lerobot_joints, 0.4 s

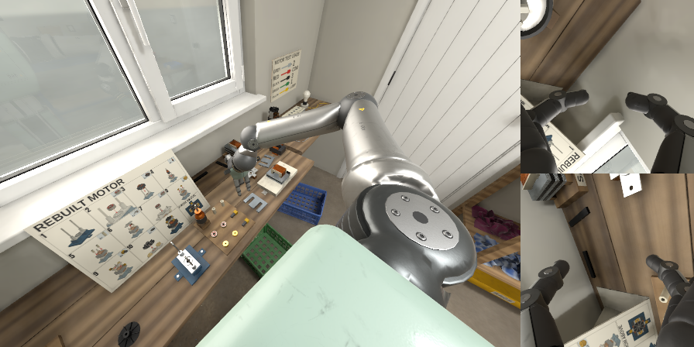R joints 92 62 -109 115 -54 -40 -39, 598 -330 129, 60 -13 -79, -78 8 -62, 91, tips 0 -55 145, 23 102 129, 0 54 147, -23 101 131. L joints 129 80 -123 136 -81 -30 13, 495 424 259, 59 26 -77, 43 70 57, 39, tips 0 29 129, 23 -102 130, 0 -27 131, -23 -103 129. Torso joints 735. Base. Head -42 46. Camera 114 -54 683, 51 -47 -72, -67 -74 0
{"right_j1.pos": 92.3, "right_j2.pos": 61.5, "right_j3.pos": -109.1, "right_j4.pos": 115.1, "right_j5.pos": -53.6, "right_j6.pos": -39.8, "right_j7.pos": -38.8, "right_grip.pos": 72, "right_thumb_x.pos": 0.0, "right_thumb_y.pos": -55.3, "right_thumb_z.pos": 145.4, "right_index_x.pos": 23.0, "right_index_y.pos": 102.1, "right_index_z.pos": 129.0, "right_middle_x.pos": 0.0, "right_middle_y.pos": 53.5, "right_middle_z.pos": 146.7, "right_ring_x.pos": -23.0, "right_ring_y.pos": 101.2, "right_ring_z.pos": 130.5, "left_j1.pos": 129.2, "left_j2.pos": 80.0, "left_j3.pos": -122.7, "left_j4.pos": 135.6, "left_j5.pos": -80.6, "left_j6.pos": -30.3, "left_j7.pos": 13.3, "left_grip.pos": 31, "left_thumb_x.pos": 0.0, "left_thumb_y.pos": 29.0, "left_thumb_z.pos": 129.1, "left_index_x.pos": 23.0, "left_index_y.pos": -102.0, "left_index_z.pos": 129.5, "left_middle_x.pos": 0.0, "left_middle_y.pos": -27.3, "left_middle_z.pos": 130.9, "left_ring_x.pos": -23.0, "left_ring_y.pos": -102.7, "left_ring_z.pos": 128.9, "t1.pos": 734.6, "forward.pos": 0.0, "left.pos": 0.0, "turn_left.pos": 0.0, "pan.pos": -42.2, "tilt.pos": 45.9}

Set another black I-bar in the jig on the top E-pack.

{"right_j1.pos": 91.7, "right_j2.pos": 51.3, "right_j3.pos": -112.3, "right_j4.pos": 102.6, "right_j5.pos": -46.4, "right_j6.pos": -34.9, "right_j7.pos": -70.9, "right_grip.pos": 89, "right_thumb_x.pos": 0.0, "right_thumb_y.pos": -65.2, "right_thumb_z.pos": 144.9, "right_index_x.pos": 23.0, "right_index_y.pos": 101.9, "right_index_z.pos": 129.4, "right_middle_x.pos": 0.0, "right_middle_y.pos": 63.5, "right_middle_z.pos": 146.7, "right_ring_x.pos": -23.0, "right_ring_y.pos": 102.9, "right_ring_z.pos": 128.9, "left_j1.pos": 129.2, "left_j2.pos": 80.1, "left_j3.pos": -122.7, "left_j4.pos": 135.6, "left_j5.pos": -80.6, "left_j6.pos": -30.3, "left_j7.pos": 13.3, "left_grip.pos": 31, "left_thumb_x.pos": 0.0, "left_thumb_y.pos": 28.8, "left_thumb_z.pos": 129.1, "left_index_x.pos": 23.0, "left_index_y.pos": -101.6, "left_index_z.pos": 129.9, "left_middle_x.pos": 0.0, "left_middle_y.pos": -28.1, "left_middle_z.pos": 131.2, "left_ring_x.pos": -23.0, "left_ring_y.pos": -102.8, "left_ring_z.pos": 128.8, "t1.pos": 734.6, "forward.pos": 0.1, "left.pos": 0.1, "turn_left.pos": 0.0, "pan.pos": -42.2, "tilt.pos": 45.9}
